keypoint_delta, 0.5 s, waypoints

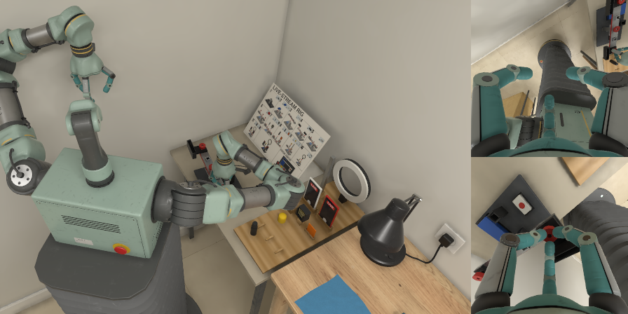R 19 1171 932, 1 100 0, -69 1 -73, 15, tips 0 -14 145, 16 6 146, -14 8 145. L -407 768 965, 0 100 -1, 83 1 56, 59, tips 0 38 139, 32 -19 139, -32 -19 139. Base. Camera 1340, 4 73 68, 100 -6 0

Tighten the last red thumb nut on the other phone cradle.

R500502500511500510487500487t500490502i505507501m492504501 L500500500504500503496500498t500500500i500500500m500500500 B500500500
